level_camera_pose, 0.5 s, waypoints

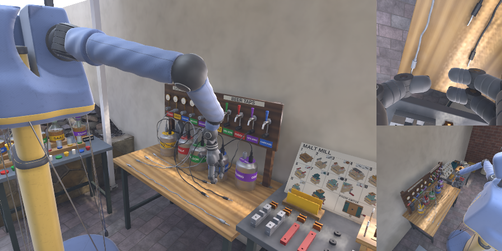R 165 659 1101, 18 98 -6, 43 -2 90, 23, tips 0 -23 159, 15 22 160, -15 22 160. Base. Camera 845, 1 31 95, 100 -2 0
R541665525518598494543498590023t500500500i500500500m500500500 B500500500

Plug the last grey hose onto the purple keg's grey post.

R545697501516598490569496572023m500501500
